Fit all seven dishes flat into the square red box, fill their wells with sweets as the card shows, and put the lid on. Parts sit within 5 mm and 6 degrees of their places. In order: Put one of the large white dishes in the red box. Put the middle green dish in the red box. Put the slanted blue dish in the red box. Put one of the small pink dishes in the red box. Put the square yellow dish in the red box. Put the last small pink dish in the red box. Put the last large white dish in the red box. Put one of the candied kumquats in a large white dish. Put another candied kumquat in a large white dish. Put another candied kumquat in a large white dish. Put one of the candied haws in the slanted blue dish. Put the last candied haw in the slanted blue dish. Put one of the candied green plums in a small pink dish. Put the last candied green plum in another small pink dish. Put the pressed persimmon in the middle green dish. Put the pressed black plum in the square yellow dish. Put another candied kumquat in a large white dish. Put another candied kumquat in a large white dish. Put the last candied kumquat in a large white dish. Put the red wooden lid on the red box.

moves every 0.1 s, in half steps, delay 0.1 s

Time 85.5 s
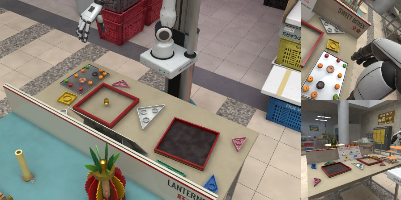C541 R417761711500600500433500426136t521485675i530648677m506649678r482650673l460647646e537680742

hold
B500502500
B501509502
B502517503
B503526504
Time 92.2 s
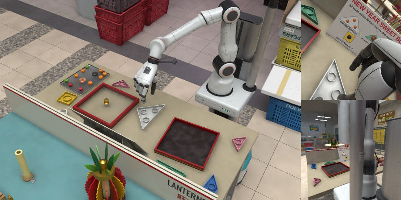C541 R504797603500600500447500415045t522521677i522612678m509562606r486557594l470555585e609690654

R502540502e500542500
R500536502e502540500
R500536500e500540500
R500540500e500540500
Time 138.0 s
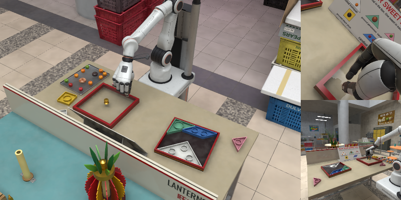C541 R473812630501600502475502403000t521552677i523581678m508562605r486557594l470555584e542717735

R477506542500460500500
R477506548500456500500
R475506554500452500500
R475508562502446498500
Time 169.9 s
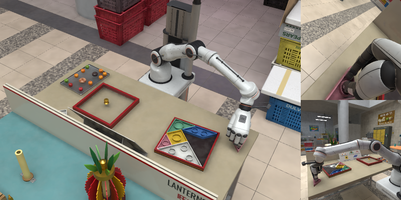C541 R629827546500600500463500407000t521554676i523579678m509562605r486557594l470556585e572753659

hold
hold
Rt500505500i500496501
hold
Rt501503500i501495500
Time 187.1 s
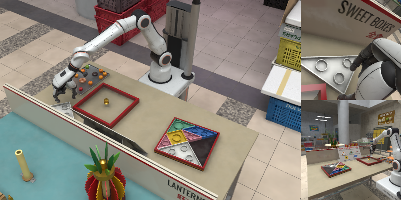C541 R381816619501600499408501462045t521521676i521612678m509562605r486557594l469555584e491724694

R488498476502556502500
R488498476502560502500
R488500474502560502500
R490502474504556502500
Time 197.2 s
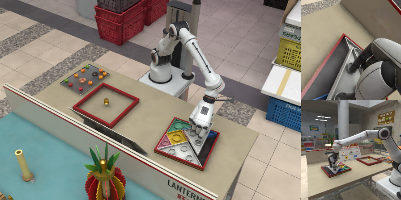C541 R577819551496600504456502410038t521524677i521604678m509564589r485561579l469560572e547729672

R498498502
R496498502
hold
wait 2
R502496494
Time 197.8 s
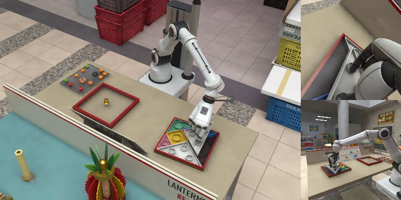C541 R577819551496600504456502410038t521524677i521604678m509564589r485561579l469560572e547729672

R506496484
R510498470500500502500
R513500458
R517500452498502502500
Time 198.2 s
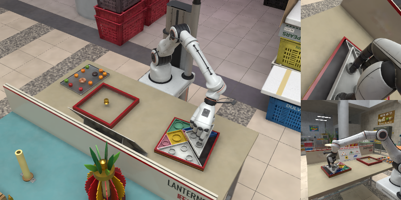C541 R579819546495600504456502410038t521524677i521604678m509564589r485561579l469560572e548731669

R515498454
R511496466498500502500
R506498478
R504500490
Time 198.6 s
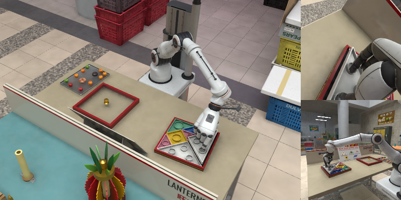C541 R582819537494600504455501411038t521524677i521604678m509564589r485561579l469560572e552739660

R500504498
R500508502
R500516502
R500518502
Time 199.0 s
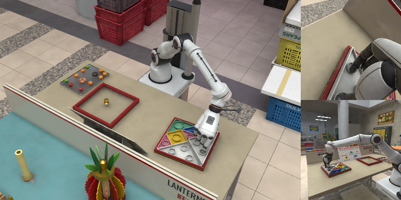C541 R582821536494600503455500411038t521524677i521604678m509564589r485561579l469560572e553741659

R500518502
R500512502
R500508502
R500502502
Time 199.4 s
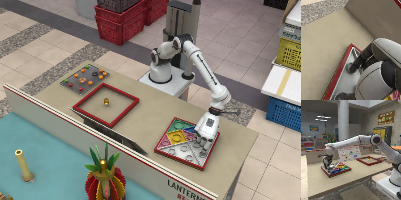C541 R582825536494600503455500411038t521524677i521604678m509564589r485561579l469560572e553741658

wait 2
Rt501512498i502488498
R500496502t500504500i500496500
Rt500499500i500501500
Rt500499500i500501500
Rt500499500i500502500
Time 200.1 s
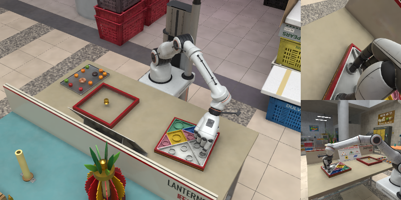C541 R582826536494600503455500411041t521523677i521605678m509564589r485561579l469560572e553742658

Rt500498500i500502500
Rt500495500i500506500m500499503r500499502l500499502
R498496502t500497500m500499508
R498492502t501500500m500497510r500497508l501497507
R500484502m500499510r500498505l502496506
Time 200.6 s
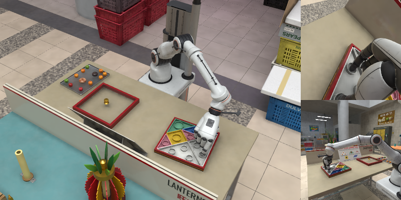C541 R582826536494600503455500411047t521519677i521611678m509563593r486560581l468559573e553742658

R500468502m500500508r501496506l501498507
R500456502t500501500r501498505l501500505
R498458504l500501504
R500468502m500500501r500500503l500500503
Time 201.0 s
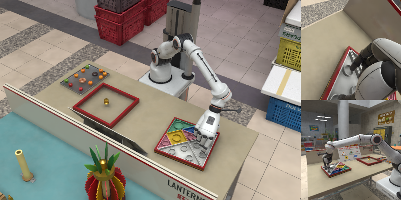C541 R582820536494600503455500411045t521520677i521612678m509562604r486556589l470556582e553741659

R500482502m500500501r499501502
Rr499501502
Rl501500500
hold
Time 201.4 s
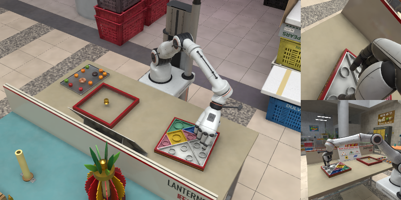C541 R583816536494600503455500411045t521520677i521612678m509562605r486557593l470556585e553740659

R496494504t500503500i500497500
R486478512500502500500t500509500i500491500
R472464524500504500500t500502500i500499500
R449472543500506500500t500506499i501495499m500500499r500500499l500500499
R429488559500510500500t500501500i500497500m500500501r500500501l500499500
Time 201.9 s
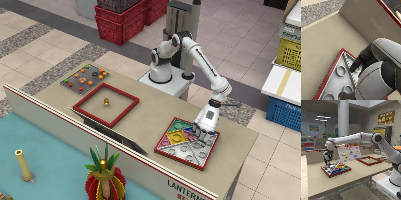C541 R580812538494600503454500411037t522526677i521607678m509562605r486557593l470556585e551737662

R413498571500512498500t500504500i500496500r500500501
R405498577500512498500t500504500i500496500m500500501
R401498580500514500500t500504500i500496500l501500500
R401496582502514502500t500503500i500496500m500500499r500501499l501501499
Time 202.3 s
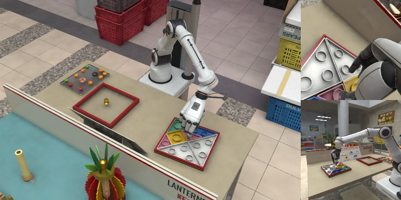C541 R562811552496600502447500415031t522530676i522603678m509561606r486557594l470555585e541725676

R403498580502514500500t501509499i501491499m500500496r500501496l501501497
R401498580502514500500t500499500i500499500m500501500r500501500l500501500
R403498580502514502500t499499500r500500502l500500501
R401498582502514502500t499497501m500500502
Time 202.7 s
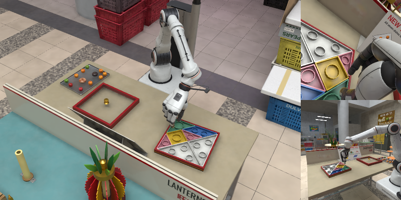C541 R540811569497600502439500421022t522536676i522596677m509562603r486557592l470556583e533717693

R399498582502514500500i499501500
R399498580502514500500
R399498580502514502500
R401498580502516502500
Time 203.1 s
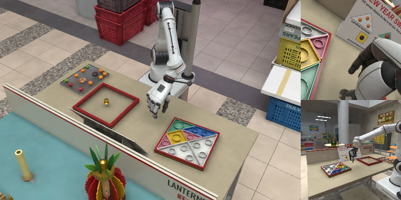C541 R519811586498600502431500428027t521533677i521600678m509562605r486557594l470556585e527714710

R401496582500516502500
R401496580500514502500
R399498582502514502500
R399498580502514502500
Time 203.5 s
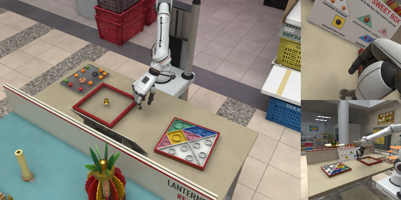C541 R497811603499600501424500435027t521533677i521600678m509562605r486557594l470556585e527714726

R399498580500514502500
R397498580500514502500
R399498580502514502500
R401498580502514502500
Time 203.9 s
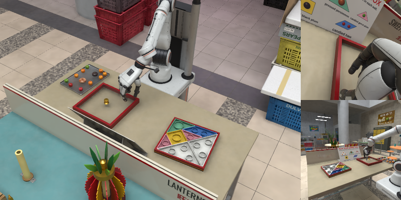C541 R475811621500600501418501443027t521533677i521600678m509562605r486557594l470556585e533716736

R397496582500516504500
R399498580500516504500
R399496578502514502500
R397496580502514502500
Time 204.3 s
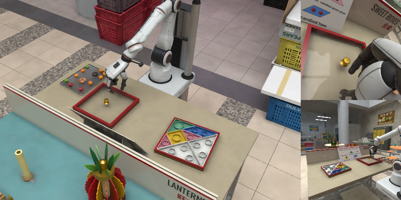C541 R454811637501600500412501452027t521533677i521600678m509562605r486557594l470556585e541717736

R397496580502514504500
R399498580502514504500
R397498582500516504500
R399498582500516504500
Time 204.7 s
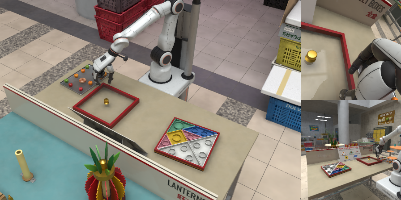C541 R433811654501600500408501461027t521533677i521600678m509562605r486557594l470556585e541715728

R405498575502514504500
R417504565502512502500
R439528549502508502500
R459548533502506504500
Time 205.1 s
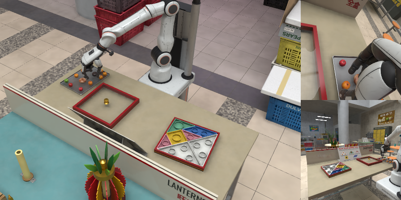C541 R413811670501600499404501470027t521533677i521600678m509562605r486557594l470556585e534714720

R480536514
hold
hold
hold
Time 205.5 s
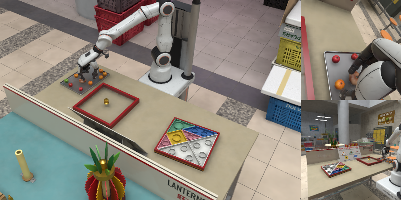C541 R408818674501600499404500473027t521533677i521600678m509562605r486557594l470556585e528714718

R498500500
hold
R502508496t500506500i500495500
R508524490
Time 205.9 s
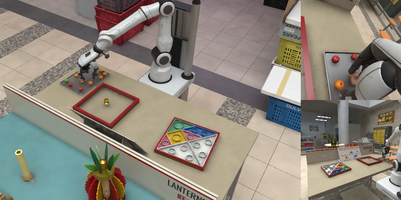C541 R407818674500600500404500473027t521533677i521600678m509562605r486557594l470556585e528714718

R508534488t500506500i500495500
R504532494t500505500i500495500
R502522500t500505500i500495500
R500514500t500505500i500495500
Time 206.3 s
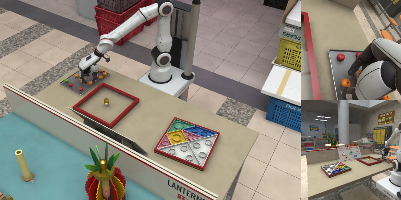C541 R408825672500600500404500473016t521540677i522594678m509561605r486557594l470556585e526713717

R500508500t500505500i500495500
Rt500505500i500495500
Rt500503499i500497499r500500499
Rt501506498i501494498m500500498r500500497l500500498
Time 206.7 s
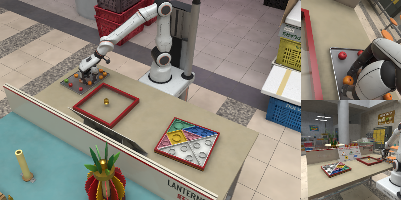C541 R408827672500600500404500473010t521545677i522590679m509561605r486557594l470556585e525713717

R502498500t501510497i502490497m500499495r500500496l501500496
R500496500m500500495r500500496l501501496
R500488500t501511497i501490497m500500495r500500496l501501496
R500480500m500500495r500500496l501501497
R500468500m500500496r500501496l501501497
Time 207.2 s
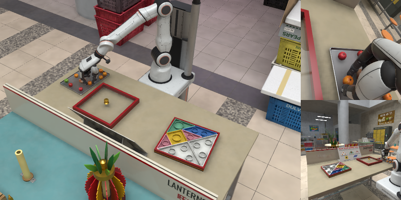C541 R408826672500600500404500473009t522546677i522589678m509562599r486557589l470557580e525714717

R500460500m500500496r500501496l500501497
R500464500m500500496r500501496l500501497
Rm500500496r499501496l500501497
Rm500501496r499501497l500501497
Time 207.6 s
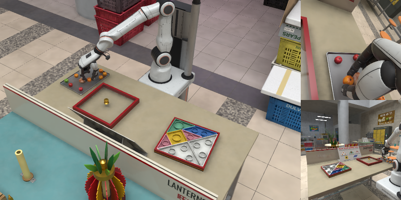C541 R408818672499600500404499473009t522546677i522589678m509562594r486558584l470558576e528714718

hold
Rm500502498r500502498
R502498502
R504498500500498498500
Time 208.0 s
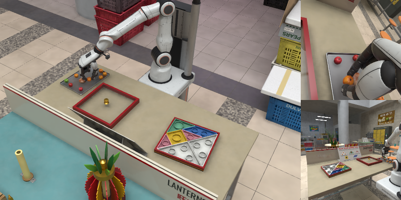C541 R408818672500600500404500473009t522546677i522589678m510564589r486560580l469559573e528714718

R512492490500496500500
R526486478500494500500
R549488459500488500500
R569494445500482500500
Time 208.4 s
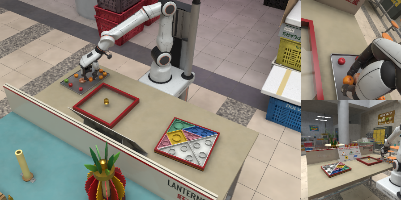C541 R412816669500600500405500469010t522546677i522589678m510564589r486560580l469559573e531714719

R585498431500478500500
R593498425500476498500
R599500420498474498500
R599502422498474498500
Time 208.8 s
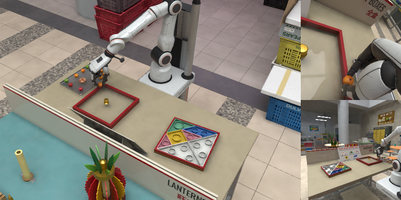C541 R431816654499600501411500454010t522546677i522589678m510564589r486560580l469559573e539715725

R601500422498474496500
R599500422498474496500
R599500422498474496500
R599500422498474496500
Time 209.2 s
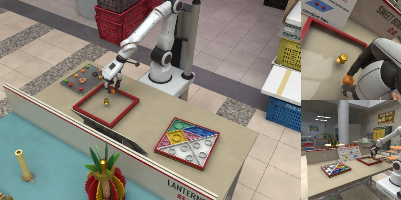C541 R452816637498600501421499438010t522546677i522589678m510564589r486560580l469559573e541716733

R601500424498474496500
R601502424498474496500
R601502426498474494500
R601500426498474494500
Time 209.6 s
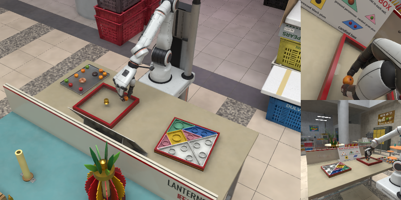C541 R474816621498600501435500424010t522546677i522589678m510564589r486560580l469559573e536716736

R601498426496474496500
R603500426496474496500
R603500426498474496500t500510497i502489497r499501499
R603502428498474496500
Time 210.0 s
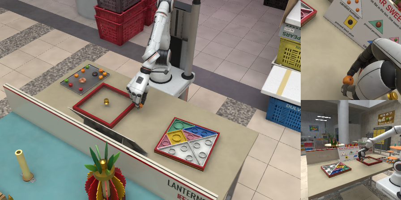C541 R496816606498600501450500413010t522546677i522589678m510564589r486560580l469559573e530715732

R603500428498474496500
R603500428498474496500
R603500428498472496500
R601500432498472496500
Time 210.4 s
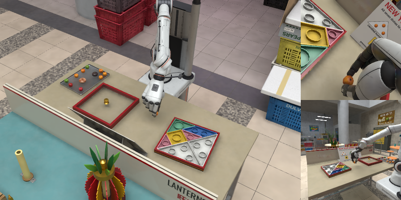C541 R519816590498600501467501405010t521546676i522589678m510564589r485561579l469559573e526714720

R605498430498474496500
R603498432498474496500
R605498432496474496500
R603498432496474496500
